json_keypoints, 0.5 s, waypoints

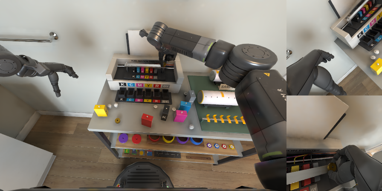R 635 -116 164, 0 -1 -100, 74 -67 0, 9, tips 15 31 124, 20 65 123, 6 44 72, -10 40 64, -21 39 58. L 438 342 193, 0 0 -100, -97 25 0, 96, tips 15 12 123, 21 -106 124, 4 -106 125, -13 -107 122, -28 -104 102. Base. Head 0 50. Camera 80 3 564, 62 0 -78, 0 -100 0
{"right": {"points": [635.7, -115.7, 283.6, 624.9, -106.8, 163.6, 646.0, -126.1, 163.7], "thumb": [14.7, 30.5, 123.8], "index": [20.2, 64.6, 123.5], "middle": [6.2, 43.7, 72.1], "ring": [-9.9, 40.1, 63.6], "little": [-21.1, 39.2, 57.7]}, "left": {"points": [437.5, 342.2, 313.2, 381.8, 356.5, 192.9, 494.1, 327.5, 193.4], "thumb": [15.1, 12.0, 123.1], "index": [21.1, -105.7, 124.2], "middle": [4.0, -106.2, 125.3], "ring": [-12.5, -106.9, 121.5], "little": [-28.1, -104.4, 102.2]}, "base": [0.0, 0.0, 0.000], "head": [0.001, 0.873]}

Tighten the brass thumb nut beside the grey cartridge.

{"right": {"points": [636.7, -115.6, 284.3, 629.4, -109.7, 164.3, 644.2, -123.2, 164.4], "thumb": [21.6, 74.2, 98.6], "index": [22.8, 26.9, 102.8], "middle": [6.3, 43.7, 66.5], "ring": [-9.8, 40.5, 58.2], "little": [-20.7, 39.5, 53.8]}, "left": {"points": [438.2, 342.4, 312.9, 382.4, 356.7, 192.7, 494.7, 327.8, 193.0]}, "base": [0.1, 0.0, 0.000]}
